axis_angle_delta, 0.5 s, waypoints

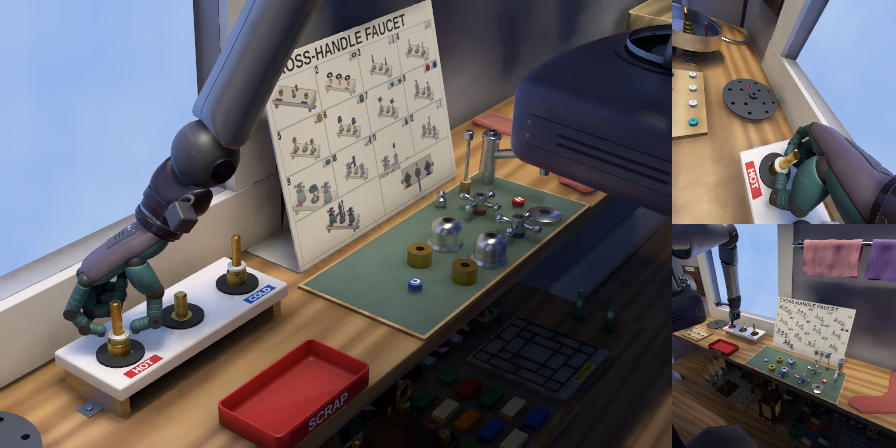R 499 380 73, -13 7 -99, 59 81 -2, 14, tips 18 26 106, 18 67 108, 7 43 73, -10 41 63, -22 40 58. Base. Camera -370 872 734, 64 -61 -47, -69 -73 1

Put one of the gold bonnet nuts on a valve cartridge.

position: 0.0 0.0 3.2; gripper: 1.4; thumb: 0.0 0.0 0.1; index: 0.0 0.0 0.0; middle: 0.0 0.0 0.1; ring: 0.0 -0.1 0.2; little: 0.1 -0.1 0.1
base: 0.0 0.0 0.0
